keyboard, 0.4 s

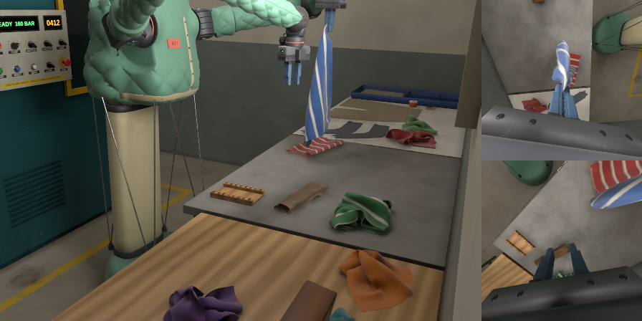R 185 250 1613, 0 100 0, 81 0 58, 30. L 338 79 1823, 0 100 0, -70 0 72, 2. Base. Camera 1393, 1 32 95, 100 -2 0

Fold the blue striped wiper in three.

R> d1 L> r1 s2 e15 x2
